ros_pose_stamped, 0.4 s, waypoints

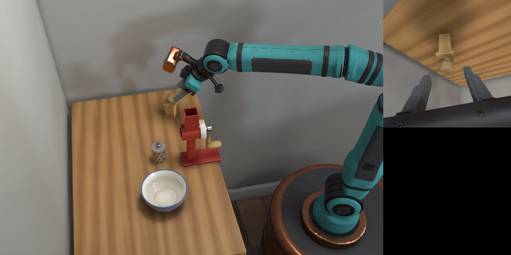R 532 -450 130, 38 -43 -82, 65 75 -9, 55. Base. Camera 1031 526 1122, -33 -59 -73, -87 49 0
pose: {position: {x: 0.5322, y: -0.4497, z: 0.1302}, orientation: {x: 0.319, y: 0.898, z: -0.146, w: 0.265}}
gripper: {position: 0.0555}
base: {forward: 0.0000, left: 0.0000, turn_left: 0.000}

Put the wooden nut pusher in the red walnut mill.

pose: {position: {x: 0.5543, y: -0.4778, z: 0.0874}, orientation: {x: 0.363, y: 0.895, z: -0.095, w: 0.239}}
